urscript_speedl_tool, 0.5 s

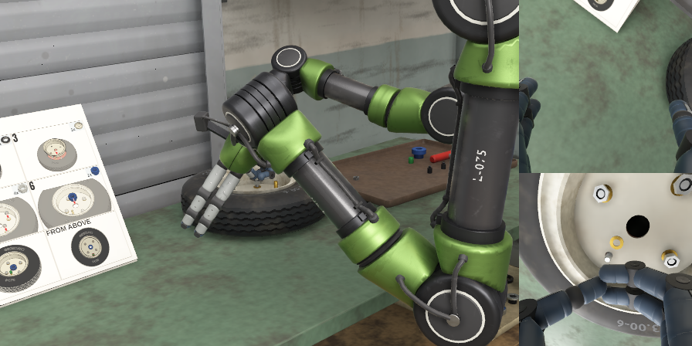R -26 417 1340, -13 97 -21, 73 24 64, 0, tips 0 -8 129, 12 3 130, -12 3 130. L -84 353 1049, -46 81 37, 37 -20 91, 126, tips 0 75 146, 12 -74 146, -12 -74 146. Base. Camera 505, -1 29 96, 100 4 0

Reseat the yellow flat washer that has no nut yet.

speedl(in_tool([0.013, 0.005, -0.006, -0.16, 0.10, 0.41]), a=5) # right
rq_move(221) # right
set_thumb([0.000, -0.026, 0.002]) # right
set_index([0.000, 0.032, 0.003]) # right
set_middle([0.000, 0.031, 0.002]) # right
speedl(in_tool([0.000, 0.000, 0.000, 0.00, 0.00, 0.00]), a=5) # left
rq_move(0) # left
set_thumb([0.000, 0.000, 0.000]) # left
set_index([0.000, 0.000, 0.000]) # left
set_middle([0.000, 0.000, 0.000]) # left
set_base([0.000, 0.000, 0.000])
